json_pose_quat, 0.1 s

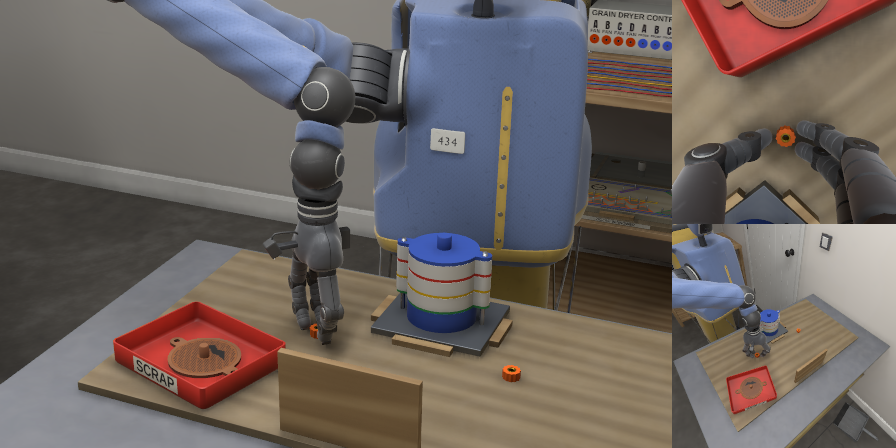R 631 -204 37, 1 0 -100, -86 -51 -1, 30, tips 0 -27 176, 15 26 178, -15 26 178. Base. Camera 2094 104 874, -90 -17 -41, -18 98 -1
{"arm": {"position": [0.631, -0.204, 0.037], "rotation": [0.002, -0.870, 0.493, -0.005], "gripper": 0.030, "thumb": [0.000, -0.027, 0.176], "index": [0.015, 0.026, 0.178], "middle": [-0.015, 0.026, 0.178]}, "base": [0.000, 0.000, 0.000]}

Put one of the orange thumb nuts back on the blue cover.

{"arm": {"position": [0.632, -0.204, 0.037], "gripper": 0.022, "thumb": [0.000, -0.023, 0.176], "index": [0.015, 0.021, 0.178], "middle": [-0.015, 0.021, 0.178]}}
